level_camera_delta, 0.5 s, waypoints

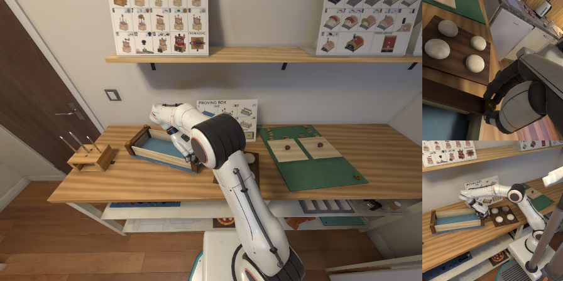R -93 608 488, 1 100 1, 86 -1 -51, 18, tips 15 47 176, 34 84 177, 8 88 178, -14 61 80, -31 59 72. Base. Head 0 44. Camera 1615, 0 70 72, 100 0 0

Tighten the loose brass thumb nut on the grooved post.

R500500499500535500484t514534487i497486495m500480491r500500500l501500500 B500500500
